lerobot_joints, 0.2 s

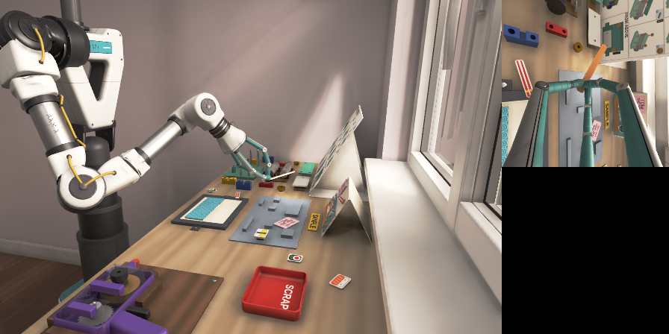R joints 28 10 -59 118 12 -81 84, 533 161 83, 49 46 -74, 86 -37 34, 0, tips 0 -10 198, 2 -1 195, -2 8 197. Torso joints 333. Base. Camera 871 -794 395, -36 89 -27, 93 38 -1
{"j1.pos": 28.1, "j2.pos": 10.0, "j3.pos": -58.7, "j4.pos": 117.6, "j5.pos": 12.0, "j6.pos": -81.3, "j7.pos": 84.0, "grip.pos": 0, "thumb_x.pos": 0.0, "thumb_y.pos": -9.6, "thumb_z.pos": 198.1, "index_x.pos": 2.1, "index_y.pos": -0.6, "index_z.pos": 195.4, "middle_x.pos": -1.9, "middle_y.pos": 8.0, "middle_z.pos": 197.1, "t1.pos": 332.6, "forward.pos": 0.0, "left.pos": 0.0, "turn_left.pos": 0.0}

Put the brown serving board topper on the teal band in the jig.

{"j1.pos": 34.5, "j2.pos": 19.7, "j3.pos": -55.5, "j4.pos": 119.4, "j5.pos": 40.6, "j6.pos": -74.5, "j7.pos": 60.7, "grip.pos": 0, "thumb_x.pos": 0.0, "thumb_y.pos": -1.2, "thumb_z.pos": 195.4, "index_x.pos": -2.7, "index_y.pos": -2.1, "index_z.pos": 193.6, "middle_x.pos": 3.9, "middle_y.pos": -1.8, "middle_z.pos": 193.3, "t1.pos": 332.8, "forward.pos": 0.1, "left.pos": 0.1, "turn_left.pos": 0.0}
